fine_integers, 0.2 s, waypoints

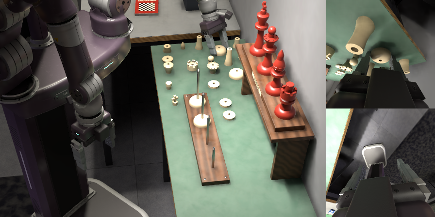R 315 -151 202, 0 0 -100, 0 -100 0, 94. L 150 669 19, 41 -7 -91, 19 98 0, 56. Base. Camera 1049 -726 1163, -49 57 -66, 77 64 -2
31462,-15108,20208,31405,4,-23,9400,15007,66925,1947,2537,26979,-498,5647,0,0,0

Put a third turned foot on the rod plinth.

31529,-15112,20189,31416,3,-17,9400,15078,66872,1934,2669,26893,-530,5041,50,-24,-12
